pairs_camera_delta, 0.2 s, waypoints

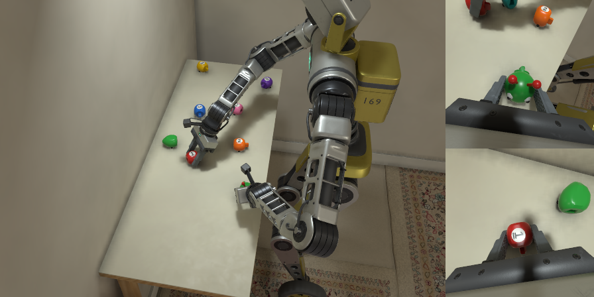R -109 32 1532, -46 74 49, -40 -67 63, 47. L 82 143 1425, -16 4 99, 97 -17 16, 55. Base. Camera 1898, 0 -69 -73

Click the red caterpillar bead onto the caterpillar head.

R: position x=+16 y=+0 z=-11 rotation rx=+0.0 ry=-6.5 rz=-6.8 grip=-14 | L: position x=+0 y=+0 z=+0 rotation rx=-0.1 ry=-0.1 rz=+0.0 grip=-13 | base forward=+0 left=+0 turn_left=+0.0
